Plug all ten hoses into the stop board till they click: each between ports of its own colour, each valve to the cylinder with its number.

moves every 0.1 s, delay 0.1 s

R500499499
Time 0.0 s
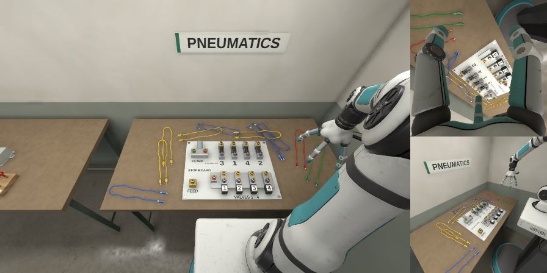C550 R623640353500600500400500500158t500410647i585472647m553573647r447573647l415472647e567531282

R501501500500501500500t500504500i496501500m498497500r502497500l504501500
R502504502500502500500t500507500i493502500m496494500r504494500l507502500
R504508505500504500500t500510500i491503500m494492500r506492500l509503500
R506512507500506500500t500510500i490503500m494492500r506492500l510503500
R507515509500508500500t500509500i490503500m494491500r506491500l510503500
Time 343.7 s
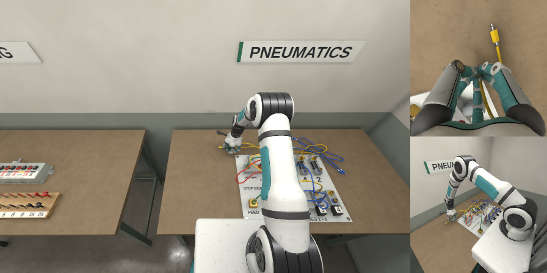C551 R542716405488599497596512526008t500492641i509498644m509510644r489509643l491496645e550577340

R501488499i470507475
R501494499r523483479l535510468
Ri470506475r524483479
hold
hold
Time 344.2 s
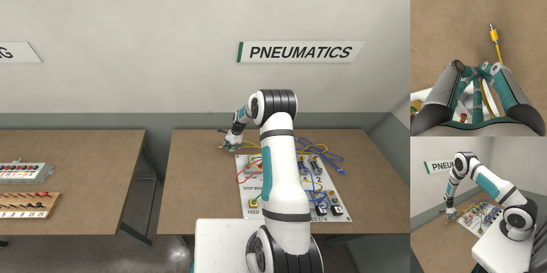C550 R542712405488599497596512526008t500492641i509497644m509510644r490509643l491496645e550574339

Rr524483478
hold
R502495500t500512492i474504480m478480478r522486482l532508472
R506488503t500509495i478503485m480484482r520490486l528507477
R511478507t500507496i480502487m481486484r519492488l526506480
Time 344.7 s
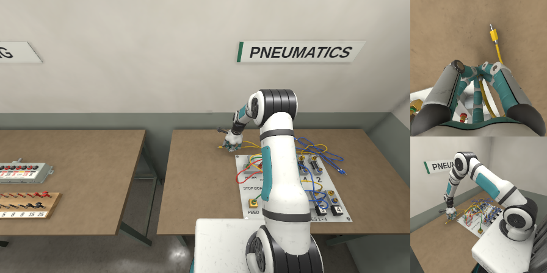C551 R542711406488599497596512526008t500492640i509497644m509510644r490510643l491496645e550573339

R516465511t500506497i482501489m482487486r518493490l525506482
R520456514500499500500t500505497i483501490m483488487r517494491l523505483
R524453515501496500500m483489488r516495491l523504484
R527454515502492500500t500504497i484501490r515494491l522504484
R532457514502489500500m483490489r514494492l522504485
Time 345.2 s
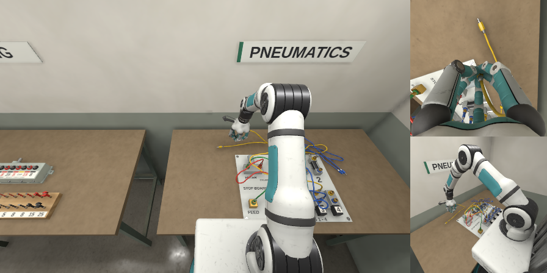C550 R551692412488599498595512529009t500491641i510496645m510510645r492513644l491497646e554566334

R538463511503486500500t500504498r513493492l521503485
R545469508504483500500i485502491m483491489r512493492
R549476505504481499500
R552482502505480499500t500504498l521503486
R554487500505479499500
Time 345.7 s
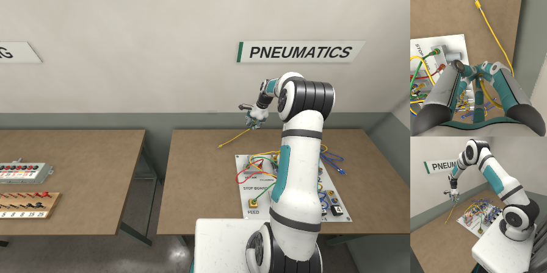C550 R573673419489599501583509555010t500491642i510495645m510510645r493513644l491496646e563562330

R555489499505478499500i485503491r511493493
R554490499506477498500
R554490498506476498500
R554490497506475498500l521502486
R554491496506475497500i486503491r511493493
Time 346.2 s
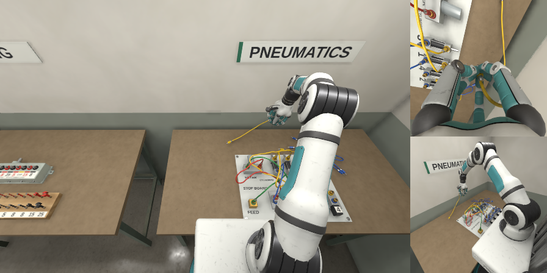C550 R603667419489599506552501585010t500491642i510496645m510510645r493513644l491496646e576564328

R554492493506476497500
R553495488506476497500i486504491r510493493
R552497483506476496500
R550499478506477496500
R547502474505478496500
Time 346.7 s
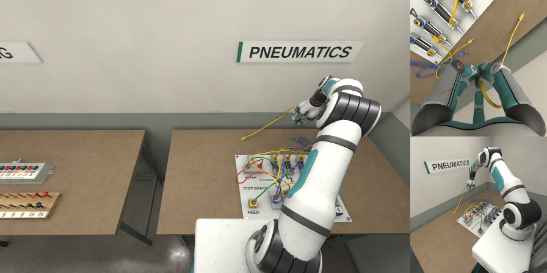C550 R636664413490599513503487599010t500491642i510496645m510510645r492513644l491496646e591569323

R546504470505478496500
R544507469505480496500
R543512469504482496500r510493493
R538520471503483496500m483491488
R529532475503485496500
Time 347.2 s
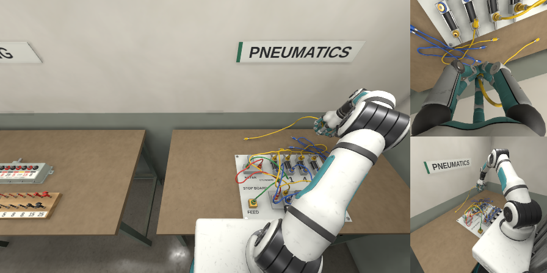C550 R659668399490598517468481593010t500491642i510496645m510511645r492513644l491496646e601571317

R519541481503488497500
R509547488502493498500m483491489
R503544493501497499500r511493493
R500537496
R500528497i487504492
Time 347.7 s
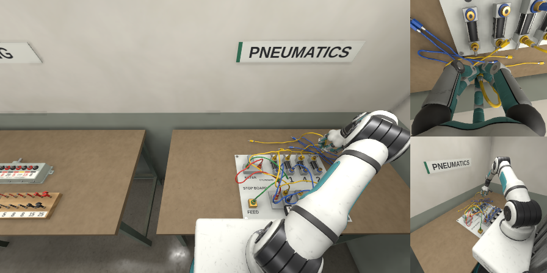C550 R668691391491598519450479584010t500491642i510496645m509511644r491513644l491496646e609581317

R499519498
R499510499
R499504499
Rm484490489l521503485
hold
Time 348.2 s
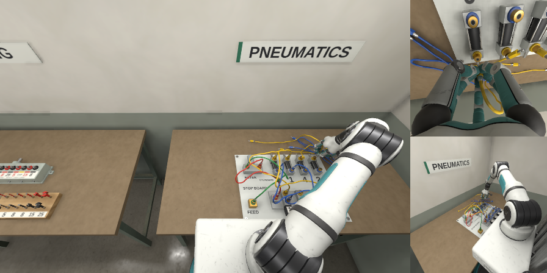C550 R669701390491598519450479584010t500491642i510496645m509511644r491512644l491496646e611587318

hold
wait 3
R499499499
R498503499499500499500t500510494i478507485m480483482r516486486l529506477
R498507498498500498500t500513491i474508480m477479477r519482482l533508472
R498508498i473508479m477479476r519481481l533508471
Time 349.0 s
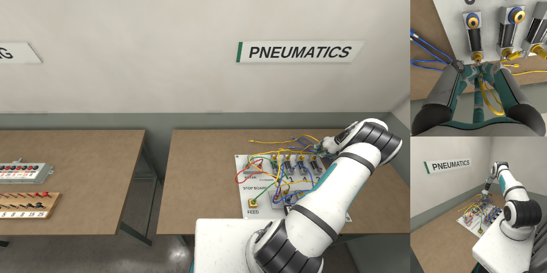C550 R669703390492598518450480584009t500492641i510497645m509511644r491512644l491496645e611588318

R499507499t500512491
R499506499r520483481
R499505499
R499504499
R499503499
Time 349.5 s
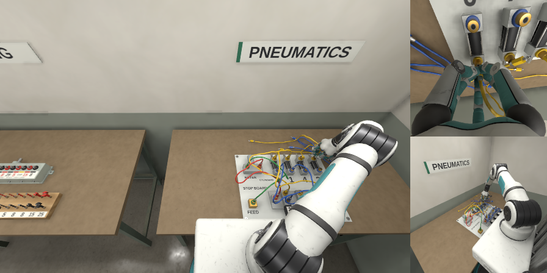C550 R669707390493598518450481584008t500492641i509497645m509510644r491512644l491496645e611590319

R499504499l533507471
R499505499
Ri474507480
Rr520483482
hold
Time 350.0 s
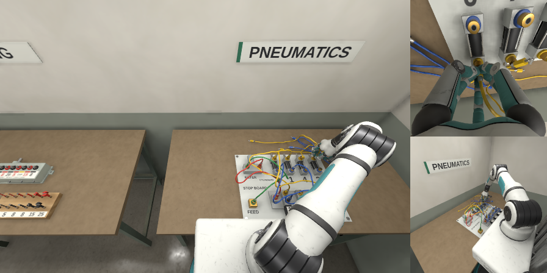C550 R669708390493598518450481584008t500492641i509497645m509510644r491512644l491496645e611592320

hold
R499505499t500520483i463511464m472470461r526473467l542511453
R499509500t500524479i460512457m471467454r528470461l544512446
R498511500t500524479i460512456m471467453r528470460l544512445
R498513500m470468453
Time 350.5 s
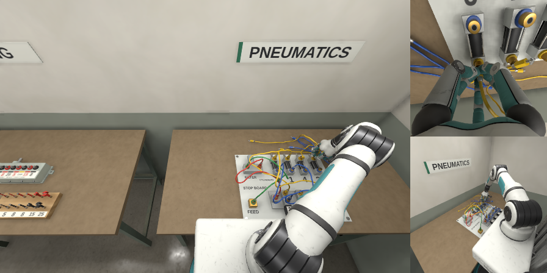C550 R669709391493598518450481584007t500493640i509497644m509510644r491511643l491497645e612592320

R498515500i459513451m473466455r525467457l542515449
R498516500t500523479
R498515500
R498516501
R498516501
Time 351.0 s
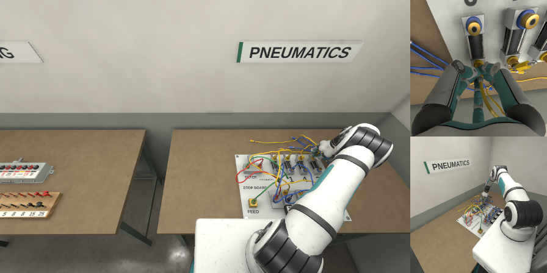C550 R670710391493598518450481584007t500494639i509497644m510510643r491511643l491498644e612594321

hold
Ri459513452r525467458l543513450
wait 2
R498508500
R499502500
R499499500
R499497499
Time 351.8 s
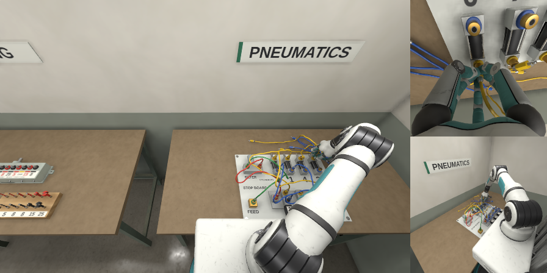C550 R669710390493598518450481584007t500493639i509497644m510509643r491510643l491497644e612593320

R499496499
hold
hold
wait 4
R498496499
R497496499
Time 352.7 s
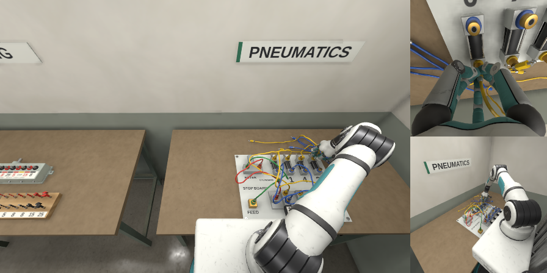C550 R668710390493598517450481584007t500493639i509497644m509509643r490510643l491497645e611592319

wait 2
Rt500519484i463512460m475470463r524471466l539513457
R497498499t500513490i471509475m481477477r518479479l530510473
Rt500505497i489504493m493491494r507492494l512504493
Rt500500499i499500500m500499500r500499500l501500500
Rt500500499i500500499m500500499r500500499l500501500
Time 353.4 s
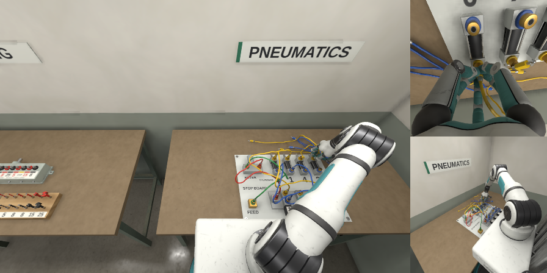C550 R668710390493598518450481584008t500492640i509497645m510510644r490510643l491496645e611592320

R498500499t500500499i500500499m500500499r500500499l500501499
Rt500500499m500500499r501500499l501501499
R498500499t500498499i501500499m501502499r500502499l499500498
Ri502500499m502503499r499503499l498500498
Rt500499500r499503499l498500498
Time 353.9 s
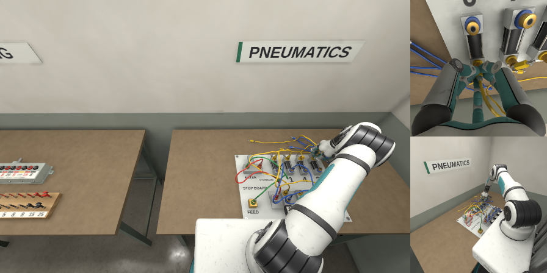C550 R668710390493598518450481584013t500490640i512496645m511511644r488512644l488496646e611592320

Rt500501501
R499498498t500499501i503499500m501502501r499502501l497499500
R500491497t500490504i511496501m503506502r496507502l490497501
R501481495t500482505i515495502m505510503r494511503l485495502
R503471490t500482505i514495502m506511502r494511503l486496502
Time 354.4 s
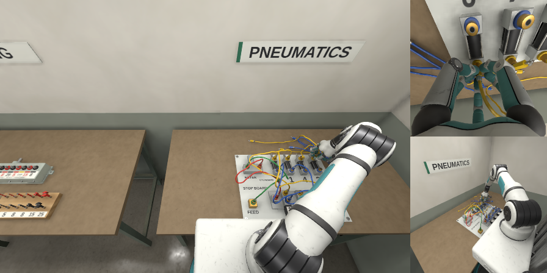C550 R668709390493598518450481584020t500487641i516495644m513515644r487516643l484495644e611591319

R506464486t500488503i510497502m504508502r496507502
R508462482
R510463480
R510464481t500499500l499499500
R508465484
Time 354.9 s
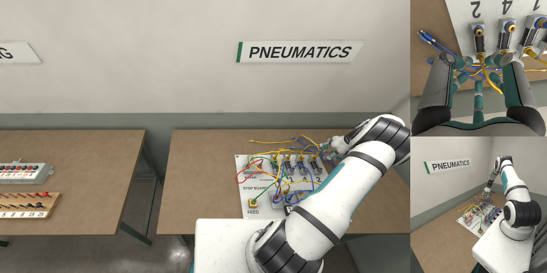C550 R672690382493598518450481584048t500469646i530490647m519526647r481526646l470490646e610577313

R505472488
R503481492
R501491496
hold
hold
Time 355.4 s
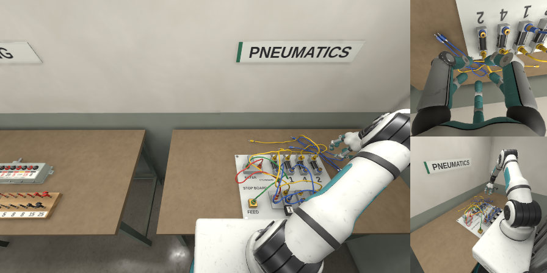C550 R676678377493598518450481584048t500468646i531490647m519526647r481526646l469490646e609571309

hold
hold
R498499498
hold
R499499499
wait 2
R496490501500503501500i498500500m499498500r501499500l501501500
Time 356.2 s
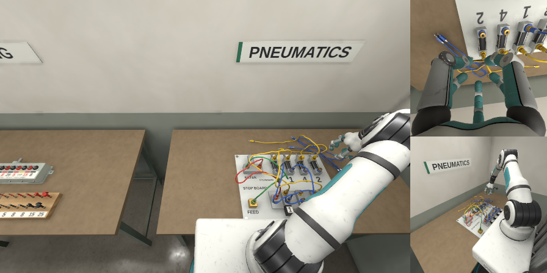C550 R675678377493598518450481584048t500468646i531490647m519526647r481526646l469490646e609570309

R491479503499506501500t500504500i495501500m497496500r503496500l504502500
R482468509498511502500t500508500i491503500m495493500r505494500l508503500
R472464515498516503500t500510501i489504500m494491500r506492500l510503500
R461475521497520504500t500510501i495502500m497496500r506491500l510503500
R454490526496523504500t500504500i495502500m497495500r503496500l505501500
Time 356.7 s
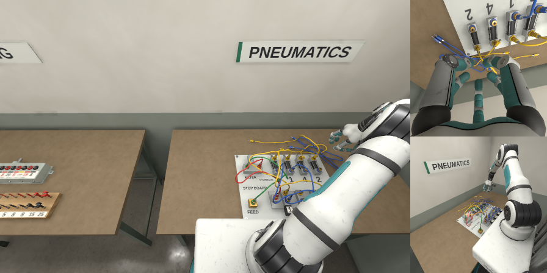C550 R668666381492598517465482592035t500475646i524492647m515520647r485521647l475492647e603563308

R451499528496526505500t500504500i496501500m497497500r503496500l504501500
R450501528496528505500t500507496i489504495m493491495r505493495l509503495
R450501528495530505500t500502500i498500500m499498500r501499500l501501500
R449502527495531505500l500500501
R450503527495532505500i503499502m502503502r499502502
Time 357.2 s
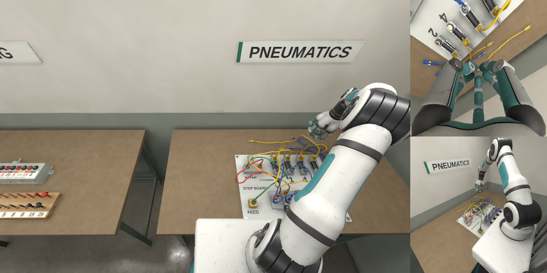C550 R642665396491599512516489598015t500484645i514496645m509512645r491513644l485495644e591559315

R451502528495533504500
R450502528495533504500
R450503528495533504500
R451505527494532504500
R453509526494531503500t500498500i502499500m501501500r499501500l499500500
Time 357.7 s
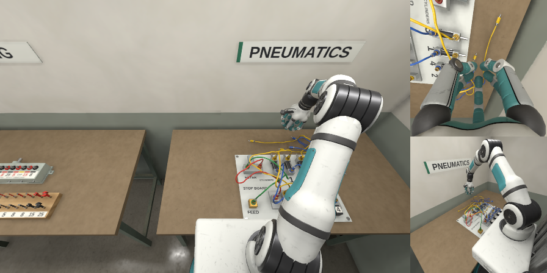C550 R614667412490599508571501570020t500482647i517495647m511515647r489515646l482494647e580561324

R461523522495530503500t500495500i505498500m503504500r497504500l496499500
R471539517496529502500t500494500i506498500m504505500r496505500l495498500
R480549511496527502500m503504500
R486552507496525502500l497499500
R489551506497521501500
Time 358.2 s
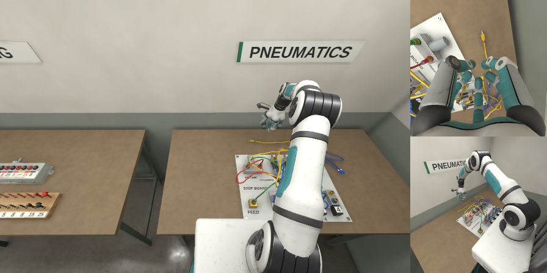C551 R595683423489599503597510521031t500476647i522493647m514519647r486519646l478493647e574574335

R491547505497517501500
R493535503498511500500
R495522501500506500500
R497509500501503500500
hold
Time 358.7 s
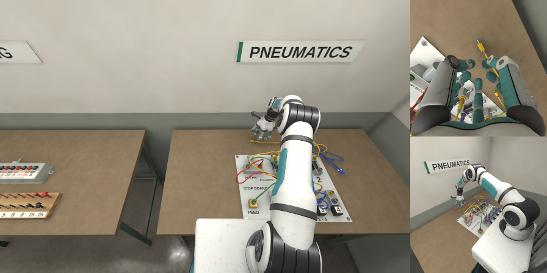C551 R590706426488599501599512493033t500476647i523492647m514520647r486520646l477492647e573590342

R500499499500500500500
hold
hold
hold
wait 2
R502499499
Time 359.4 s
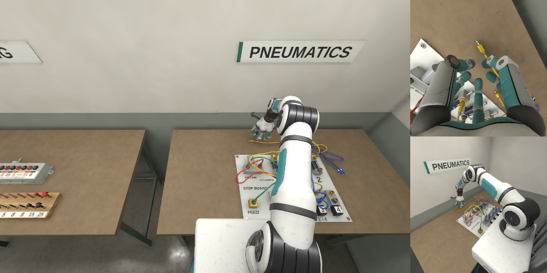C551 R590707426488599501599512492033t500476647i523492647m514520647r486520646l477492647e573590342

hold
hold
hold
R497505502
R494513505
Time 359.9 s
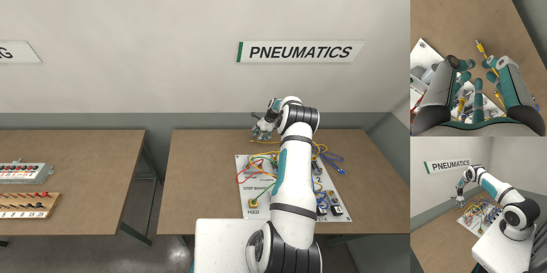C550 R590707426488599501599512492033t500476647i523492647m514520647r486520646l477492647e574590342

R491520508
R490524510500501500500
R491526508
R493525506
R496520502
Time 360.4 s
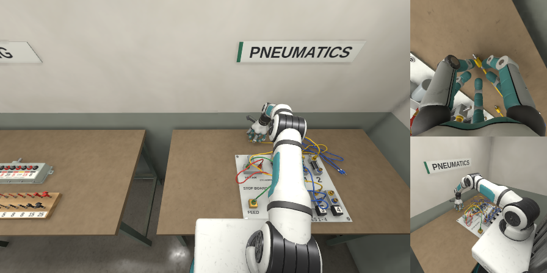C551 R585720431488599500599512491033t500476647i523492647m514520647r486520646l477492647e572603345

R499514499
R501508499
R501505499
R500503499
R500502499
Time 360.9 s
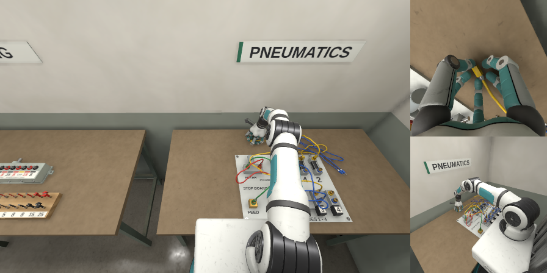C551 R585726432488599501599512491033t500475647i523492647m514519646r486520646l477492647e571611346

hold
hold
Rt500502500i498501500m500499501r501500501l502501500
R500502498t500506500i495502500m498497501r503497501l505502500
Rl505502500
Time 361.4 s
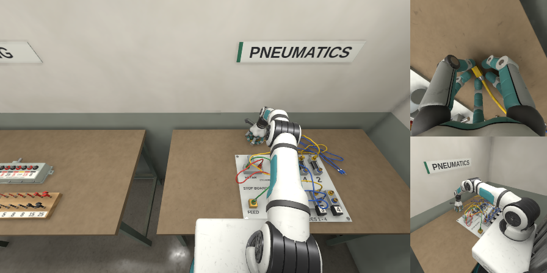C550 R585726432488599501599512491032t500476647i522493647m513519646r486519646l478493647e571611347

Rt500506500i495502500m497496500r503496500l506502500
R499503498500500501500t500506500i495502500m497496500r503496500l506502500
Rt500501500i495502500m497496500r501500500l506502500
Rt500500499i494502500m500499500l506502500
Ri494502499m500500499l506502499
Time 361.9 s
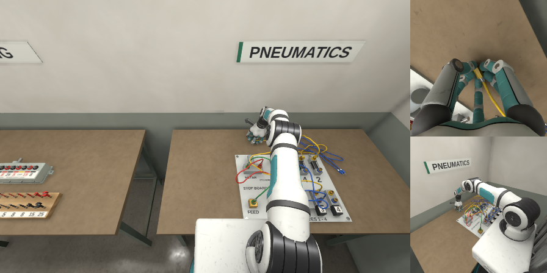C550 R585726432488599501599512491023t500480648i514496647m510515647r488516647l486495648e571611347

Ri494502500l502500499
Rt500503499i497501498m498497499r502498499l505501497
Rt500507497i492502495m495493497r505494497l510503495
Rt500510496i488503492m492489494r507490494l514504492
R499502498t500510495i487503492m492489493r508489493l515504491
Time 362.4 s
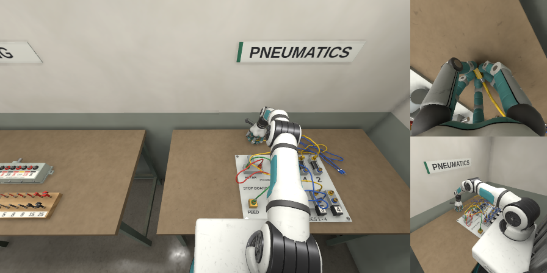C550 R585726432488599501599512491021t500481647i512497647m510514646r488516646l487496648e571611347

R500499498r508490494
R501496498i488502493m492491494r508493495l514502492
R501493498r508495496
R500490499
R499490499
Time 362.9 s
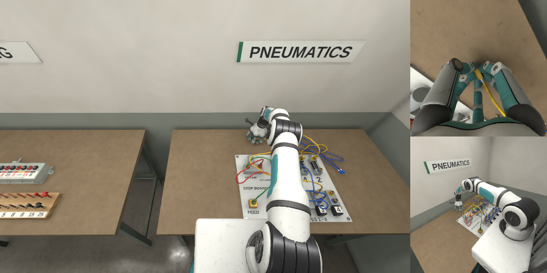C551 R585724432487599501599513491017t500483646i512498646m510512646r489512645l488497647e571610346

R499492498i488501493l514500492
R500495499
Rm491492493r509495495
hold
hold
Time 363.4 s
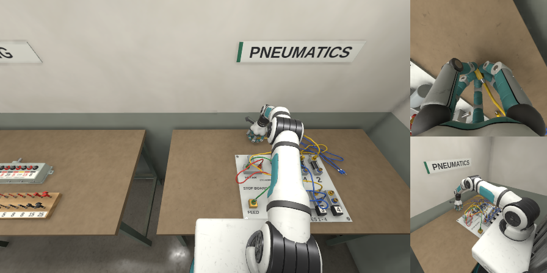C551 R585722432488599501599513491017t500483646i512497646m510512646r489513645l488497646e571607346

R500497498t500511494i483502490m488489491r511493493l518500490
R500496498t500519489i473505481m481480482r517484485l529503480
R500495499t500526482i464508470m476473472r522476476l537506469
R500494499m477473472l538506469
R500491499i465508470m477474472r522478477l537505469
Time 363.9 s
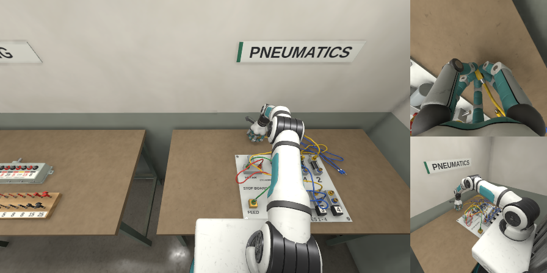C551 R585721432487599501599513491014t500484646i511497646m509511645r490510644l489498646e571606346

R500488499i465508471
R500485499i466507471r522480478l537504469
R500484499
R500485499
R500489498
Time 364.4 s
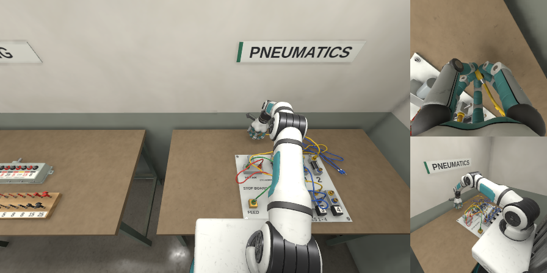C551 R585714432488599501599513491014t500484646i511497646m509511645r490510644l489497646e571601345

R501493499t500526482m477475472r523480478l538503469
hold
hold
hold
Rt500524483i468505475m478477475r522484481l536501472
